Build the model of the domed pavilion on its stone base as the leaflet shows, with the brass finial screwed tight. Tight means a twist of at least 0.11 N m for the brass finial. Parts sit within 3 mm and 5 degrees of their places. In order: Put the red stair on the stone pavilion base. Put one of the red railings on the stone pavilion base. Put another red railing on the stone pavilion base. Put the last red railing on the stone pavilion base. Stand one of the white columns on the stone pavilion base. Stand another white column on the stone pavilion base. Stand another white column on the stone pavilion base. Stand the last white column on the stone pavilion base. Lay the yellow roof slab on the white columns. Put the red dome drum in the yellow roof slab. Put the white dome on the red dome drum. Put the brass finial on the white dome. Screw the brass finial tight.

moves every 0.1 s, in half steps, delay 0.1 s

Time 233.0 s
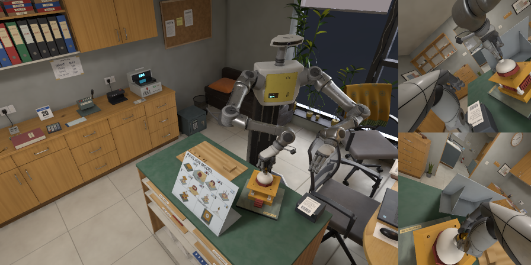C533 R583736508500600499401500488013t516534634i526562636m507563635r489546562e537678566 L651733505471591470562542566104t509510633i525388635m506387635r489387631e748701594

Rt498507499
Rt498507498
Rt498507498
Rt498507498
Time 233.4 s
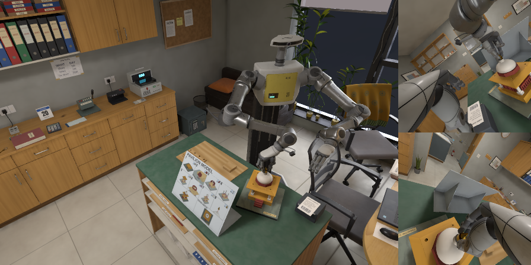C533 R583736508500600500400500496013t516534634i526562636m507563635r489546562e540674564 L651733505471591470562542566104t509510633i525388635m506387635r489387631e748701594

Rt498506499i499496499
R500498502t499502500i500498500m500499500e510490494
R500498502500498500500t500499500i500501500m500501500e508484494
R500498504e508482494
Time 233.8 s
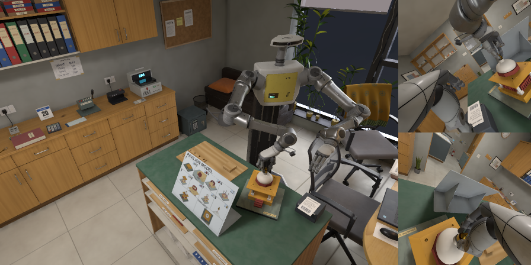C533 R583736508500600500400500496013t516533635i527562637m507564635r489546562e540674564 L651733505471591470562542566104t509510633i525388635m506387635r489387631e748701595

R500498504500496500500m500501500e508484494
R500498502500478500500t500499500i500501500m500501500e496462496
R500498502500454500500t500498500i500502500m500503500e480458503
R500496502500424500500t499497500i500504500m500504500
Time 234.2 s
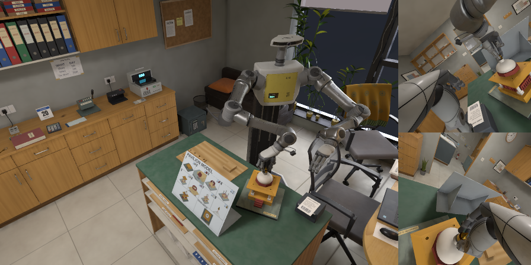C533 R583736508500600500401500485016t515532634i526564636m507565635r489546562e539668563 L651733505471591470562542566104t509510633i525388635m506387635r489387631e748701595

R500498502500400500500i500503500e437474527
R498500502500388498500t500500499r500500501
R498498502500386498500t500502500i499503499r500498505
R498498502498384498500r500498507
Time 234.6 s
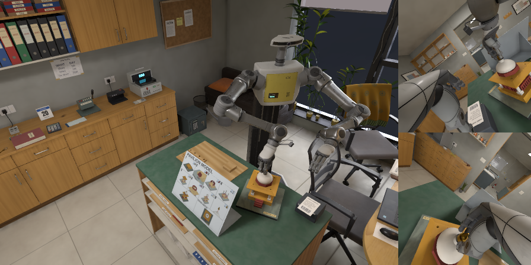C533 R584736508499600501434500425022t515530634i526567636m507569635r489546563e528662568 L651733505471591470562542566104t509510633i525388635m506387635r489387631e748701595

R498498502498384498500i499502499r500498506
R498498504500384496500t500501500r500499504
R500496504500386496500e448466544
R500496502500392496500
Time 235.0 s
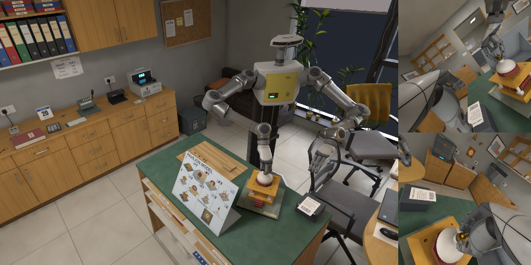C533 R583736508498600501510501400021t515532635i525569635m507569635r489543570e512658579 L651733505471591470562542566104t509510633i525388635m506387635r489387631e748701594

R500496500500400496500r500500501
R502494500500412496500e523426487
R504494500498432496500
R502492498498450498500
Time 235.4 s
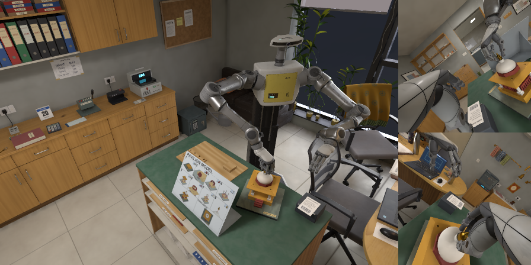C533 R583736508499600500570501429021t515532634i525569635m507569635r489543571e510646582 L651733505471591470562542566104t509510633i525388635m506387635r489387631e748701594

R500496498500458500500e531478479
R502494500500456500500
R504498506502448500500e490578494
R500498504502430502500
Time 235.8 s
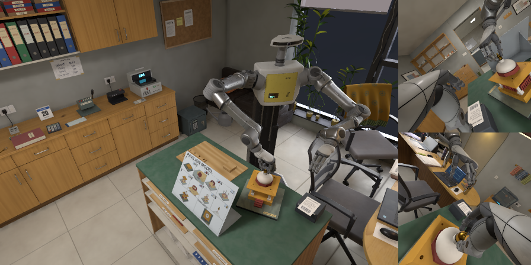C533 R584736507500600499589500455021t515531634i525569635m507569635r489543571e514641579 L651733505471591470562542566104t509510633i525388635m506387635r489387631e748701594

R498498504502414500500
R504498504502398500500
R506498504502390500500e585558442
R506498506502384500500
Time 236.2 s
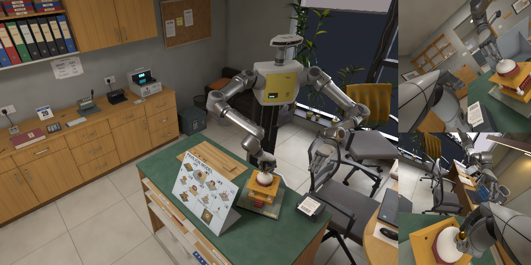C533 R583736508500600499599500516021t515532634i525569635m507569635r489543571e517657575 L651733505471591470562542566104t509510633i525388635m506387635r489387631e748701595

R504496506502384502500e621534436
R500498506502384504500e631514442
R500498506500386504500
R500496506500400504500
